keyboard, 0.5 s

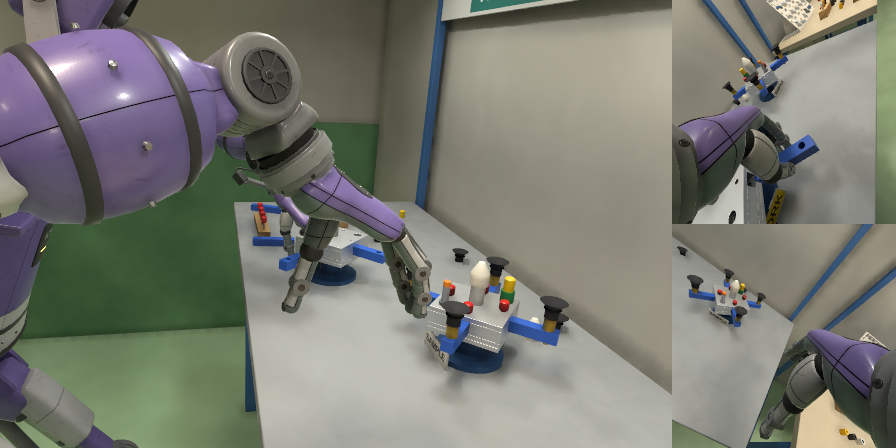R 29 217 437, 0 100 0, 98 0 21, 96, tips 15 -12 123, 21 106 124, 4 106 125, -13 107 122. L -54 382 949, 0 100 0, -85 0 53, 15, tips 15 -31 124, 24 -61 125, 7 -62 125, -10 -43 56. Base. Camera 468, 2 31 95, 100 -6 0

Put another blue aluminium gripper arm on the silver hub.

L> d3 r1 w3 i1 q2 l3 x15
